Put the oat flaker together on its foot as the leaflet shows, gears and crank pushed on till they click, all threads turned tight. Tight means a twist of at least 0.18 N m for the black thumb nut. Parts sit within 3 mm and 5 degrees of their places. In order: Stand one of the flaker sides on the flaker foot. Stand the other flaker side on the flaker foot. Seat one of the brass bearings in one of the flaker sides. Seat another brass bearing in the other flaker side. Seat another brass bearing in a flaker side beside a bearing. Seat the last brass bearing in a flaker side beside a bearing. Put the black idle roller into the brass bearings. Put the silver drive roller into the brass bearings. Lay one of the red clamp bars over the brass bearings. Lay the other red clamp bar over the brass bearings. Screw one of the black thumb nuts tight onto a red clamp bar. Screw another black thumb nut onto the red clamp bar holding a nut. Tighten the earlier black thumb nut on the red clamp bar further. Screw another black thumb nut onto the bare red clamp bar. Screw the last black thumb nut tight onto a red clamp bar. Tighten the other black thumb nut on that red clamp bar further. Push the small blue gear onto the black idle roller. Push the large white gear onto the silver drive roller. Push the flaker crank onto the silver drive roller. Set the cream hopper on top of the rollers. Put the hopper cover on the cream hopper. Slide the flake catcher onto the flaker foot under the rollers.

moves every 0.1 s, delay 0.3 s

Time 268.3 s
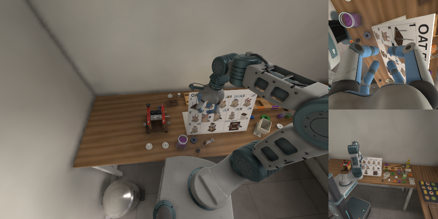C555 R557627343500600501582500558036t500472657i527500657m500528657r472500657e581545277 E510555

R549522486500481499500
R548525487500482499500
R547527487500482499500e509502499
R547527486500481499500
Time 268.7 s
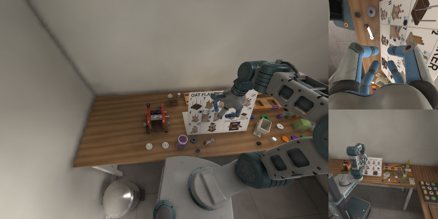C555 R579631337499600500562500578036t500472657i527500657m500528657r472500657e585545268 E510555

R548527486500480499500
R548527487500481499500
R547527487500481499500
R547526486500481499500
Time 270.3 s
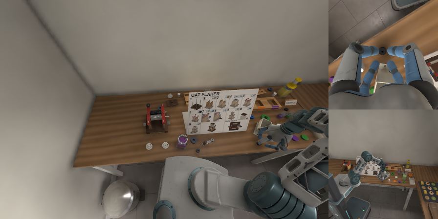C555 R654677316499600500466500594036t500472657i527500657m500528657r472500657e617562279 E510555

hold
R500500500
R500503501
R499507501
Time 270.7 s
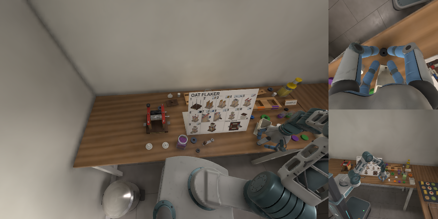C555 R654679316500600500465500594036t500472657i527500657m500528657r472500657e618563279 E510555

R499512501
R499515501
R500513501
R500509500
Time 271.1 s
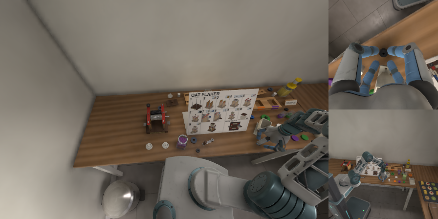C555 R654680316500600500466500594036t500472657i527500657m500528657r472500657e618564280 E510555

hold
R500501500
hold
hold
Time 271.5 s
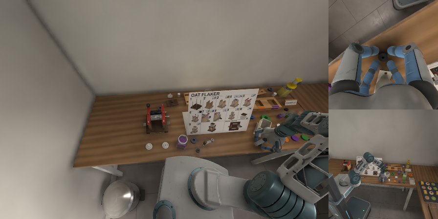C555 R654686316500600500466500594036t500472657i527500657m500528657r472500657e620567282 E510555

Rt500505500i491500500m500490500r505500500
hold
Rt500505500i495500500m500495500r505500500
Rt500505500i496500500m500497500r505500500
Rt500505500r505500500
Rt500502499i497500499m500497499r503500499
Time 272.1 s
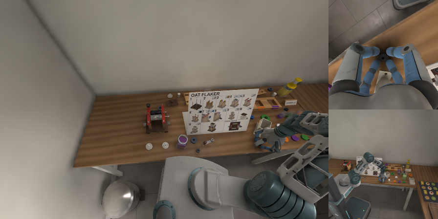C555 R654686316500600500466500594026t500476657i522500657m500521657r475500657e620567282 E510555

Rt500506496i489500494m500488494r510500494
Rt500511493i482500490m500481489r517500490
Rt500512494i481500490m500480489r519500490
Ri481500490
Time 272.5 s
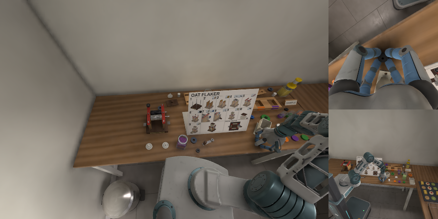C555 R654686316500600500466500594021t500479658i520500658m500520658r479500658e620567282 E510555

hold
hold
R500496500
R499492500500499500500
R492486501500497500500
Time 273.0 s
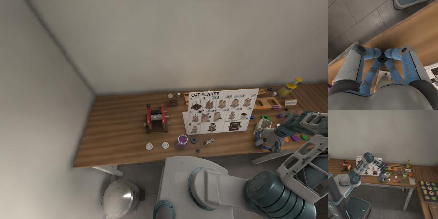C555 R654686316500600500466500594018t500480656i518500656m500518656r480500656e620567282 E510555

R484483502500493500500
R472483503500488500500
R462484504500484500500
R456486505500482500500
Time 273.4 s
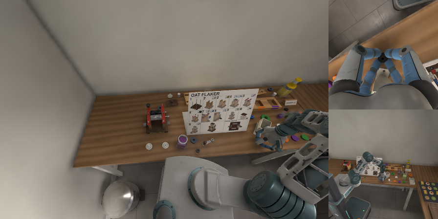C555 R652682317500600500463500593018t500480656i518500656m500518656r480500656e618565281 E510555

R454487505499481500500
R454487506499481500500
R454487506500481501500e476490490
R454487506500481501500
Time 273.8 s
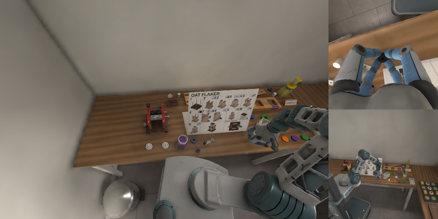C555 R636675318501600500442500581018t500480656i518500656m500518656r480500656e609558279 E510555

R454487505499481501500
R454487506499480501500
R454487506500480500500
R454487505500481500500
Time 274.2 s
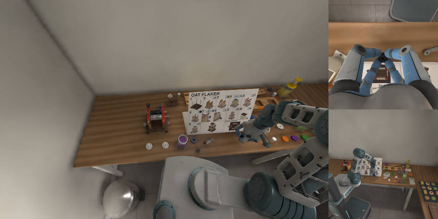C555 R616669321501600500421501562018t500480656i518500656m500518656r480500656e598552275 E510555

R454487505499481501500
R454487506499481501500
R454487506499481501500
R454487506500481501500
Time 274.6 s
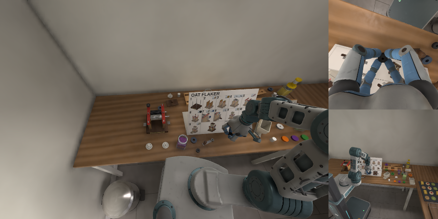C555 R596664323501600500407501536018t500480656i518500656m500518656r480500656e590549272 E510555

R455487505500481501500
R455487505499481500500
R454487506499481500500
R454487506500480501500
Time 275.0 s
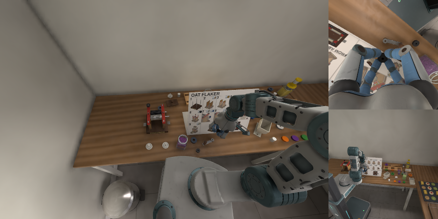C555 R577658325501600500400501509018t500480656i518500656m500518656r480500656e585547271 E510555

R454487505500480501500
R454487505499481501500
R454487506499481500500e486502514
R454487506500481500500
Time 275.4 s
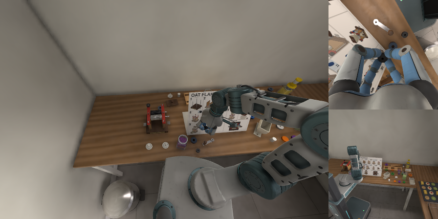C555 R557653327501600499402501480018t500480656i518500656m500518656r480500656e582546273 E510555

R454487505500481501500
R454488506499481501500
R454489506499481501500
R454491505500481501500
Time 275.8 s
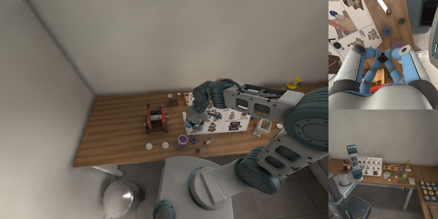C555 R537647330502600499412501453018t500480656i518500656m500518656r480500656e576547280 E510555

R454494506500481500500
R453498506500481500500
R452500506500481501500
R453500505500481501500
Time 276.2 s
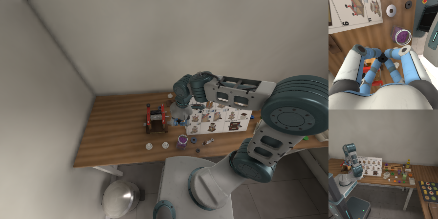C555 R518643332501600499429500430018t500480656i518500656m500518656r480500656e568548288 E510555

R453500505500480501500
R452500506500480501500e466513517
R454501506500482501500i481501489m500480489
R462505504500485500500
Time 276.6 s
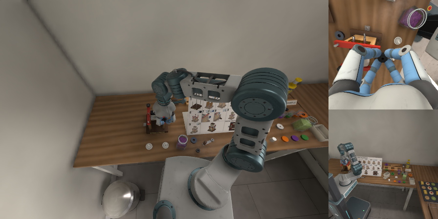C555 R497642334501600498451499413018t500480656i518500656m500518656r480500656e555551298 E510555

R470509503500488500500
R482510502500493501500
R493508501500497501500
R499505500
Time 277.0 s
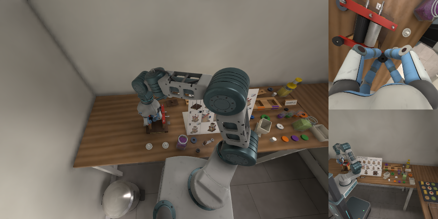C555 R480644336502600498475499403018t500480656i518500656m500518656r480500656e540556305 E510555

hold
hold
hold
R501501500501502501500
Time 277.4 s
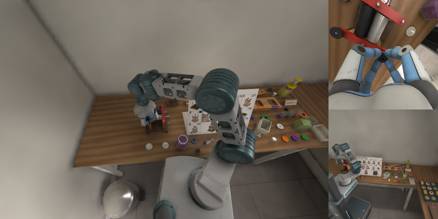C555 R476647337502600498480498402018t500480656i518500656m500518656r480500656e535558307 E510555

R502503500502503502500
R502504499
R501504500
R500504500
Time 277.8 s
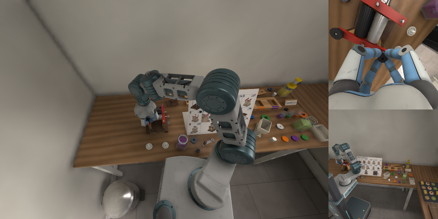C555 R476647337501600499478499403018t500480656i518500656m500518656r480500656e536558306 E510555

R500504500
hold
R500501500
hold
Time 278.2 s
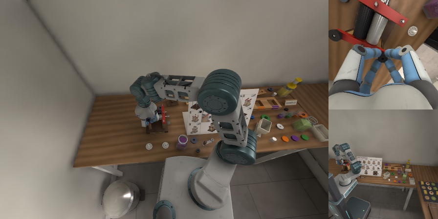C555 R477649336500600500477500403018t500480656i518500656m500518656r480500656e537558306 E510555

hold
R500500500500480500500
R500500500500460500500
R500500500501452500500
R500499500501451500500
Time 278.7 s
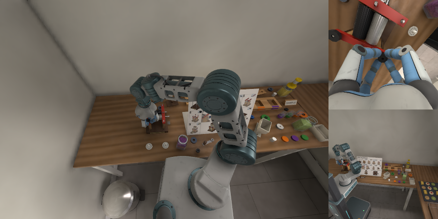C555 R476649336500600500477500403018t500480656i518500656m500518656r480500656e536558306 E510555

R500499500500451500500
R500500500500455500500e500502500
R500503500500472500500
R500505499500493500500
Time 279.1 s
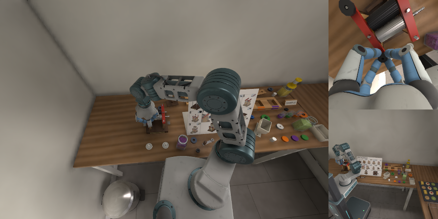C555 R476649336500600500540500408018t500480656i518500656m500518656r480500656e536557306 E510555

R500505500500521500500
R500502499500544500500
R500501499500555500500
R500501500499557500500
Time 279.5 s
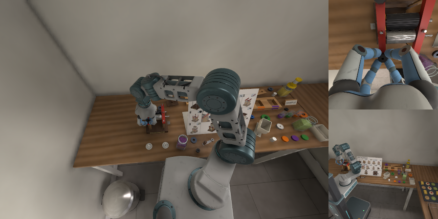C555 R476650337500600500574500432018t500480656i518500656m500518656r480500656e536557306 E510555

R500501500499557500500
R500501500500557500500e501504498
R501501500500557500500
R501501500500557500500
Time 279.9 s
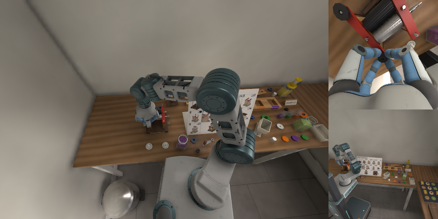C555 R476650337500600500511500401018t500480656i518500656m500518656r480500656e536557306 E510555

R501501500499557500500
R501501500499557500500
R501501500499557500500
R502501500499557499500
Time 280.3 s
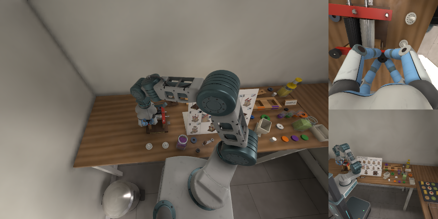C555 R476651336499600500434500425018t500480656i517500656m500518656r480500656e536558306 E510555

R502501500499556499500e501504499
R502501500499556500500
R502501500500557500500
R502501500499557499500
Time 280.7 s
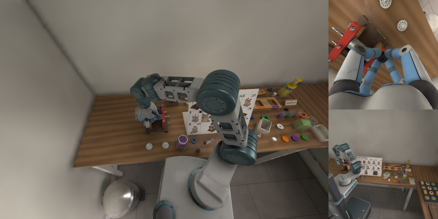C555 R476651336499600500400499498018t500481656i517500656m500518656r480500656e536558306 E510555

R502501499499557499500
R503501499499556500500
R503501499500556500500e502502498
R502501499499556500500
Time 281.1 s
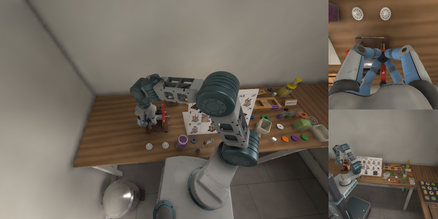C555 R476651337499600500431500573018t500481656i518500656m500518656r480500656e536559306 E510555

R502501498499557500500
R502501498499557499500
R502501498499556499500e501504498
R502501498499556500500
